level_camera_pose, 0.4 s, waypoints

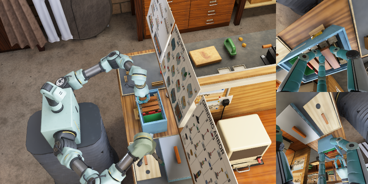R -31 1298 618, 8 93 36, -63 -23 74, 101, tips 0 -109 130, 29 16 146, -29 17 147. L -60 1383 969, 4 100 -2, -19 2 98, 16, tips 0 32 147, 7 -4 147, -6 -4 147. Base. Camera 1527, -5 80 60, 100 7 0
R492824404508593536437477574101t500500500i500500500m500500500 L485846492504600498481502598016t500500500i500500500m500500500 B500500500

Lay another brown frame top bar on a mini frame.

R492824404507593536437476574101 L485847492503600499481502598001t500488496i494508495m506507496
